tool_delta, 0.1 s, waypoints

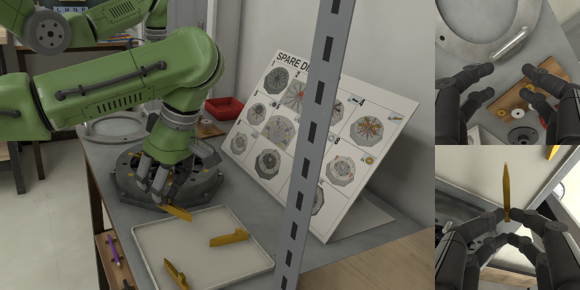R -79 378 566, -21 97 13, -55 -1 -84, 2, tips 19 -9 146, 18 9 146, -18 4 146, -18 -5 145. L -155 362 1060, 0 100 0, 23 0 97, 34, tips 18 25 147, 18 -25 147, -18 -25 147, -18 25 147. Base. Camera 472, 3 44 90, 100 -6 0

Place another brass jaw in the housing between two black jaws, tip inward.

R393439504474505383498t500523487i500468481m500471480r500528482 L500500500500500499499t500500500i500500500m500500500r500500500 B500500500
